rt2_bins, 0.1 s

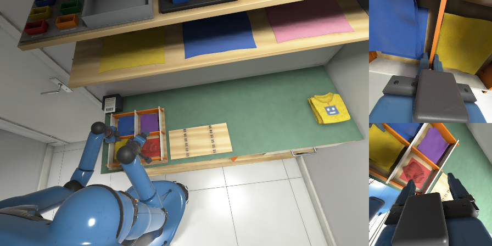R 395 -157 205, 52 1 -85, 67 -63 40, 84. L 481 65 35, 6 1 -100, -100 -2 -6, 13. Base. Camera 114 -455 1044, 39 7 -92, -7 -99 -11

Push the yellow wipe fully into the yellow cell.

0 128 128 128 128 128 128 26 128 128 128 128 128 128 181 128 128 128
